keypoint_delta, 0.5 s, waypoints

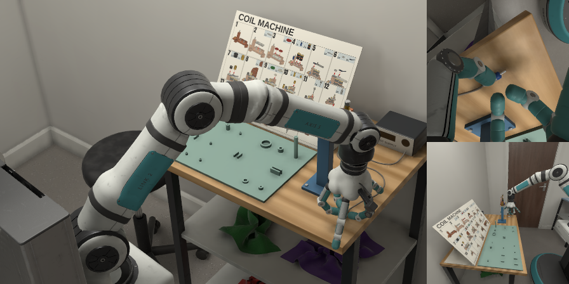R 239 1138 1235, -8 100 6, -80 -10 59, 19, tips 0 -18 133, 112 -36 129, 10 14 132, -10 14 132, -113 -37 129. Base. Camera 1162, -4 59 81, 100 6 0

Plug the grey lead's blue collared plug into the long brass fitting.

R503510510502501499495499504t500499500i500500500m501501500r499501500l500501500 B500500500
